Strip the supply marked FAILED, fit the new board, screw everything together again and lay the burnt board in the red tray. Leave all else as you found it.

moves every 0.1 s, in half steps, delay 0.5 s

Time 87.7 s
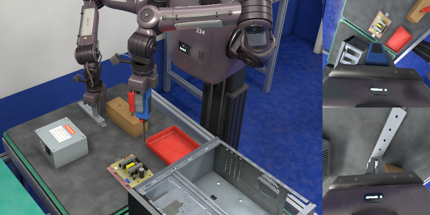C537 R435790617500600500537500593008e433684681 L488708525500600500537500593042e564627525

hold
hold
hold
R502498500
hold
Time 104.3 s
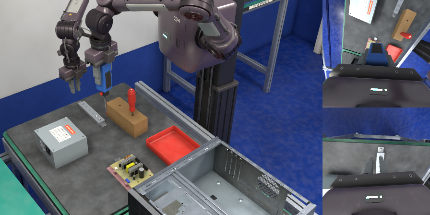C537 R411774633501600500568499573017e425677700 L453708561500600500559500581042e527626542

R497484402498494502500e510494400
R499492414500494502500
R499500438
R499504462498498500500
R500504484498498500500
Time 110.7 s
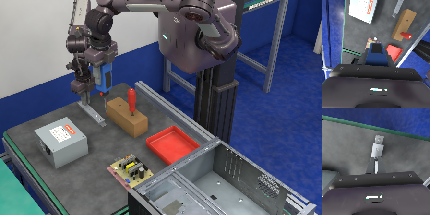C537 R422788633500600500560500580008e424680697 L453708561500600500559500581042e527627543

hold
R504498498
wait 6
R500506500
R500514500
R502516500
R502512500
R502508500
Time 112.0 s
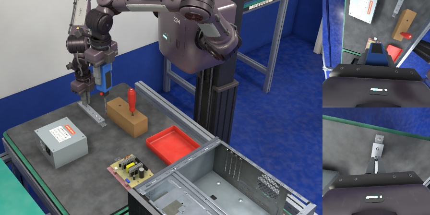C537 R422788633500600500560500580008e424680697 L453708561500600500559500581042e528627543

R502506500e496500486
hold
hold
hold
hold
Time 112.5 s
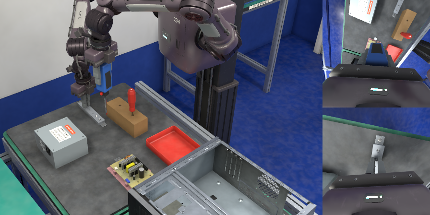C537 R422792633500600500560500580008e424682696 L453708561500600500559500581042e528627543

hold
R502500502500500500510 L506502522500502500500
R502500502500500500509 L509510546500506500500
L513522568500508500500
L515530584500508500500
L513536590502510500500
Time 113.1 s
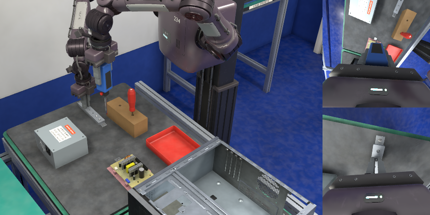C537 R422792633500600500560500580008e424682695 L453708561500600500559500581042e527627542

R502500498 L513538592502512502500e462510521
L517538592502510502500e460510527
R502498500 L517538592502510500500e456514531
R502486500 L515540590502510500500e451518537
R498470500500504500500 L515542588500510500500
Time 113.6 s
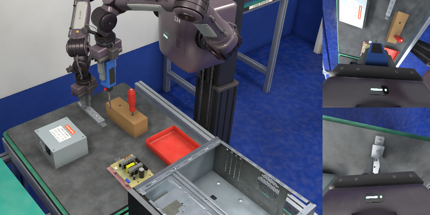C537 R422792633500600500560500580017e424682695 L455716580500600500564500577042e521629544

R484458506500518500500 L515540582500510502500
R470454512500532502500 L513536572502508502500
R468466512500534502500 L511530550502506500500
R472480508502528500500 L508520528
R484492504502516500500 L504510510
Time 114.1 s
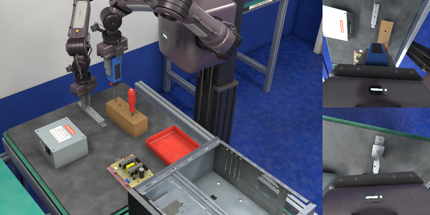C537 R421789633500600500561500580017e424680696 L458728606500600500572500570042e509633553

R498496500500506500500
hold
hold
hold
hold
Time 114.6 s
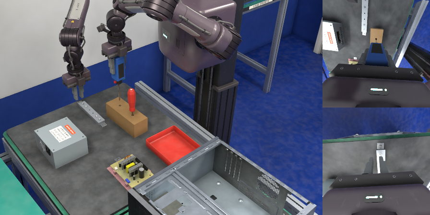C537 R413782636500600500578500562017e425678700 L460735618499600501575500567042e501637560

hold
hold
L506510498500502502500
L506524498
L506530498e488512506
L504530500e488512508
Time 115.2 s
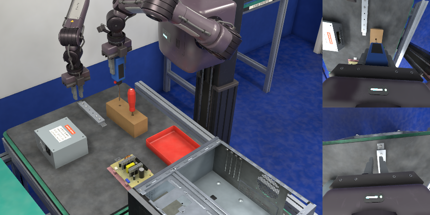C537 R414782636500600500579500562017e425678700 L460735618499600501575500567042e501637560

L502534500e486518506
L502538500e482522506
R502498500 L502544498e480526506
L504548498e480528508
L504542500
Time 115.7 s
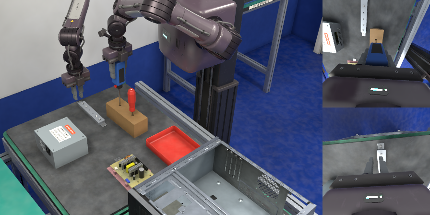C537 R414782636500600500579500562017e425678700 L460742618499600501575500566042e499639560

L504528500
L504512500
hold
L502496498
hold
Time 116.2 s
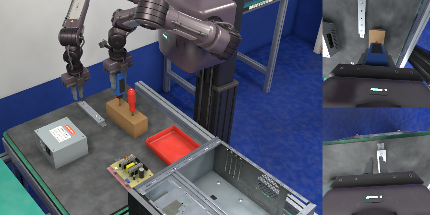C537 R413782636500600500579500562017e425678700 L460755618499600501575500566042e494646562

hold
hold
R494490478 L504498500500500500524
R483482454
R473476430 L502498498
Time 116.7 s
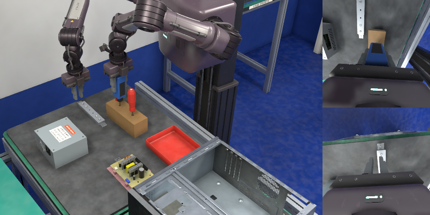C537 R414782636500600500579500562017e425678700 L460757618499600501575500566042e494647562

R465472413500500500540e487488414 L502498498
R461472407500500500540e492486400
R459472403500500500540
R459474403500500502540
R461476405500500502540 L504496500
R463478409500500500527 L502476500
